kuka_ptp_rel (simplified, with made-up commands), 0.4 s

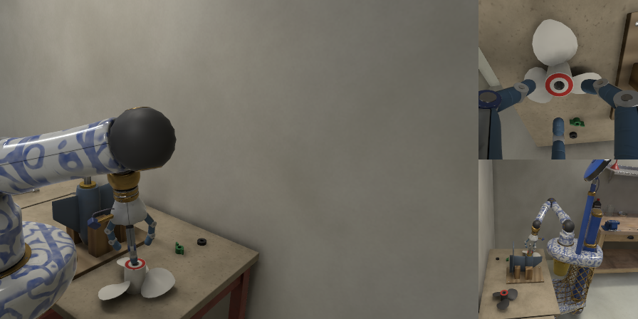R joints 58 70 79 141 -93 65 16, 376 45 127, 13 2 -99, 37 93 6, 70, tips 0 -43 147, 38 22 146, -37 22 146. Torso joints 528. Base. Camera 35 -729 635, 63 72 -29, 77 -63 9

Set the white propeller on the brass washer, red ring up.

PTP_REL {A1 -0.66, A2 0.47, A3 -0.82, A4 -1.31, A5 0.73, A6 0.05, A7 -0.64}
GRIP(70.9)
